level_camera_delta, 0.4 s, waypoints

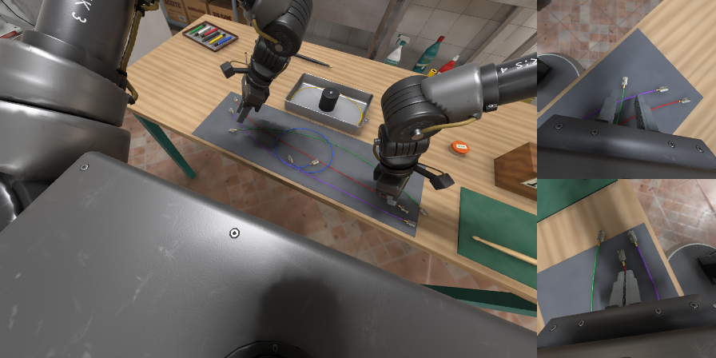R 343 468 173, 36 88 -30, -64 0 -77, 2. L -89 414 439, -47 88 -4, -9 -1 100, 30. Base. Camera 486, 0 89 45, 100 0 0

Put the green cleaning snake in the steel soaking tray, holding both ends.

R500500500500500500514 L500500500 B500500500
